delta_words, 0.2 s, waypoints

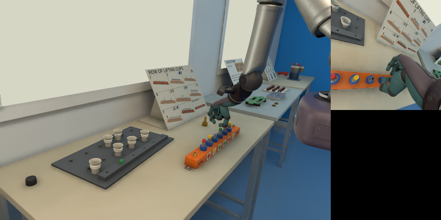R 229 331 900, 0 100 0, -49 0 87, 12, tips 18 28 107, 17 66 108, 7 44 73, -10 40 64, -22 40 57. Base. Camera 418, 2 29 96, 100 -6 0

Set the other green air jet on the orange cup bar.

R left 57 up 5 near 35 ccw 1 close 1t500500500i500500500m500500501r500500502l500500502
